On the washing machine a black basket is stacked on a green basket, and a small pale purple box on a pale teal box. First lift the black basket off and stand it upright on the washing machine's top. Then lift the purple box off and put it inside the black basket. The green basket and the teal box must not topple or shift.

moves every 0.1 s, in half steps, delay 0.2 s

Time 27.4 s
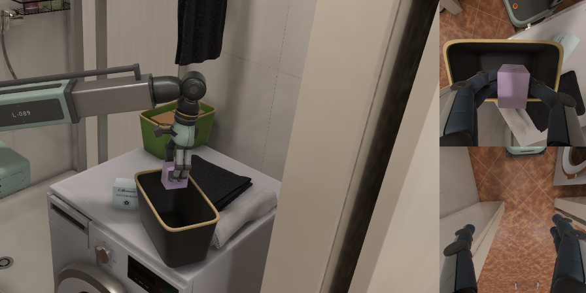C528 R426664356500600500562500578126t500425646i512574647m488574647e407608371 L491668523486599494457500590040t500529645i512472646m488472647e476613526

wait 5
L499496502
hold
hold
hold
L500518500
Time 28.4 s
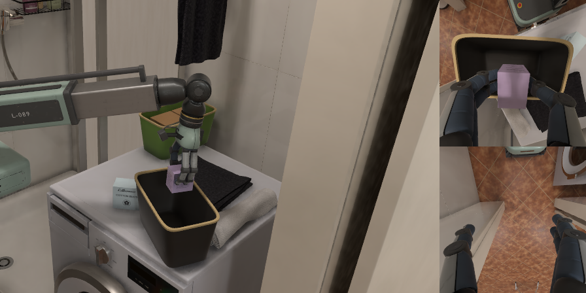C528 R426664356500600500562500578126t500425646i512574647m488574647e407608371 L493668522486599493455500589040t500529645i512472646m488472647e477612525

L500540500
L498566499
L498584499
L498594499
L498600499
L498600499
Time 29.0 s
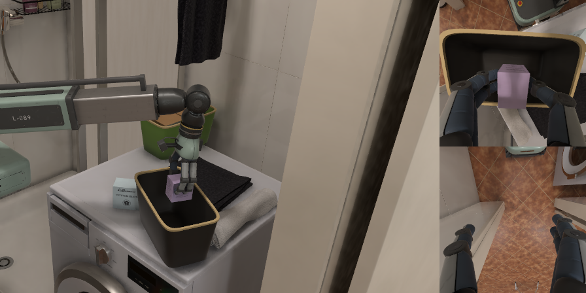C528 R426664356500600500562500578126t500425646i512574647m488574647e407608371 L493677522486599493455500589040t500529645i512472646m488472647e477620525

L498600499
L500590500
L500580500
L500560500
L498542499
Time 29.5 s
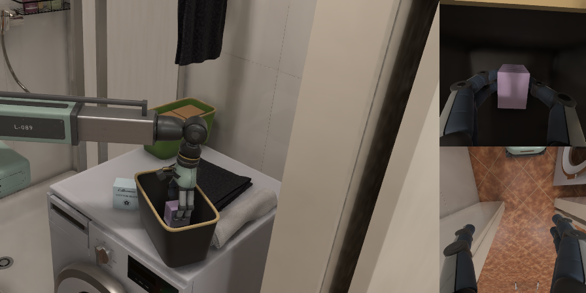C528 R426664356500600500562500578126t500425646i512574647m488574647e407608371 L493699522486599493455500589040t500529645i512472646m488472647e477638525

L498526499
L498518499
hold
hold
hold
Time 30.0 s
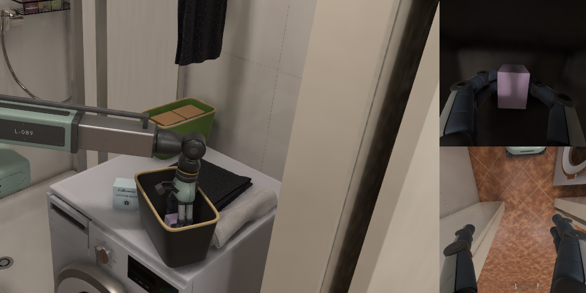C528 R426664356500600500562500578126t500425646i512574647m488574647e407608371 L493709522486599493455500589040t500529645i512472646m488472647e477647525

Lt500493498i500505499m500505498
Lt500498500i500502500m500502500
Lt500501500i500499500m500499500
Lt500503500i500497500m500497500
Lt500505500i500495500m500495500
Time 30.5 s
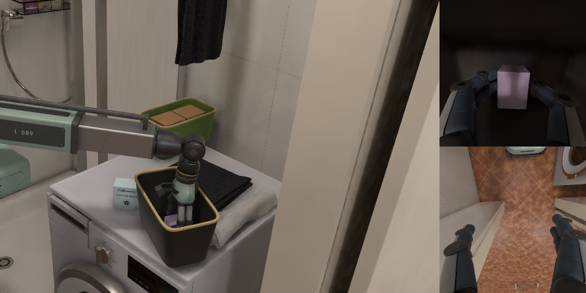C528 R426664356500600500562500578126t500425646i512574647m488574647e407608371 L493709522486599493455500589042t500530646i512471647m488471647e477647525

Lt500505500i500495500m500494500
Lt500503500m500496500
hold
hold
hold
L500478500t500512500i500488500m500488500
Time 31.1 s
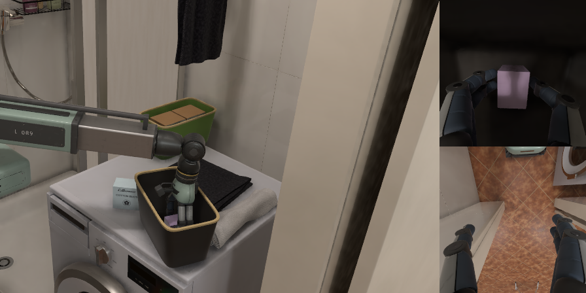C528 R426664356500600500562500578126t500425646i512574647m488574647e407608371 L493709522486599493455500589053t500536646i512466647m488465647e477647525

L500456500t500519500i500481500m500482500
L500426500t500516500m500484500
L497404501
L497386501
L498378499
L500374500
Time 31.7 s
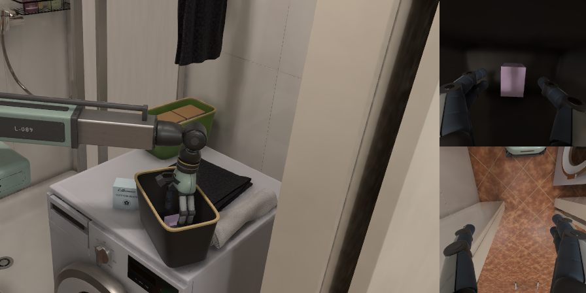C528 R426664356500600500562500578126t500425646i512574647m488574647e407608371 L493699522486599493455500589088t500553646i512448647m488448647e477638525

L500374500
L498380499
L498390499
L498410499
L500430500
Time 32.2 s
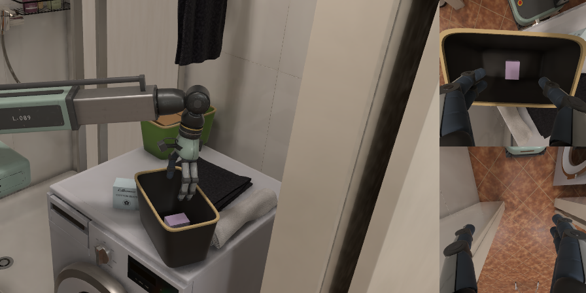C528 R426664356500600500562500578126t500425646i512574647m488574647e407608371 L493673522486599493455500589090t500554646i512447647m488447647e477617525

L500458500
hold
hold
hold
L498498499
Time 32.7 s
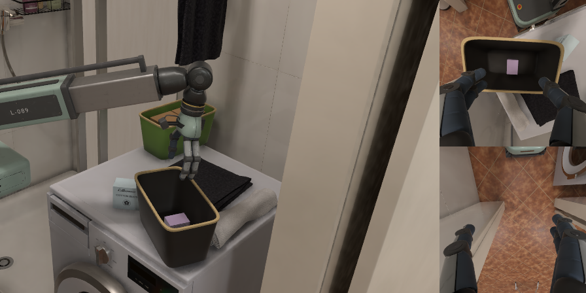C528 R426664356500600500562500578126t500425646i512574647m488574647e407608371 L493660522486599493455500589090t500554646i512447647m488447647e478606525

hold
hold
hold
hold
hold
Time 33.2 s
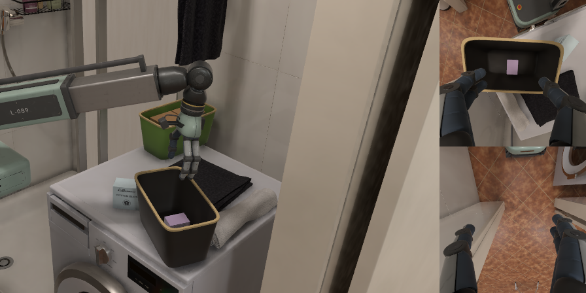C528 R426664356500600500562500578126t500425646i512574647m488574647e407608371 L493660522486599493455500589090t500554646i512447647m488447647e478606525

hold
hold
hold
hold
hold
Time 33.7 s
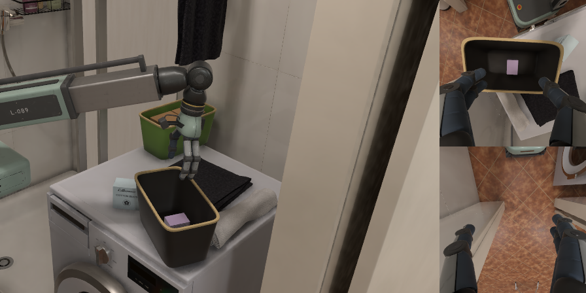C528 R426664356500600500562500578126t500425646i512574647m488574647e407608371 L493660522486599493455500589090t500554646i512447647m488447647e478606525

done
